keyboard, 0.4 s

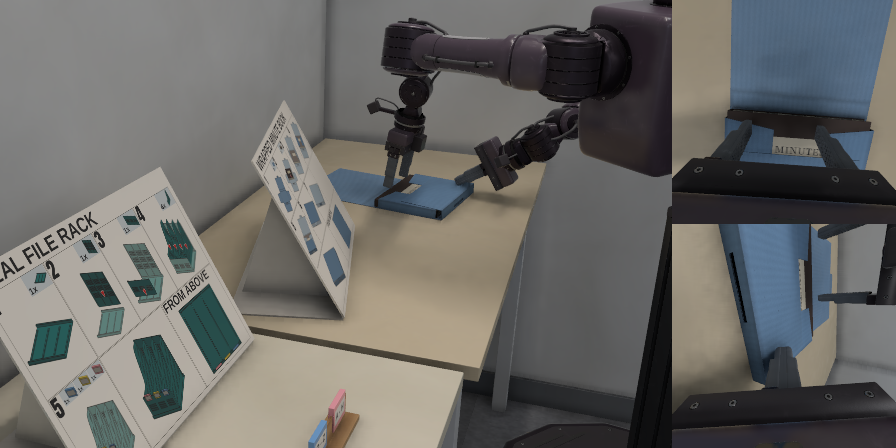R 309 614 1900, -74 55 38, -49 -83 26, 0. L 155 599 1861, -15 99 8, 45 0 89, 81. Base. Camera 650, 1 36 93, 100 -3 0

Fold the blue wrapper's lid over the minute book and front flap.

R> z6 L> a84 s28 q2 l1 x55
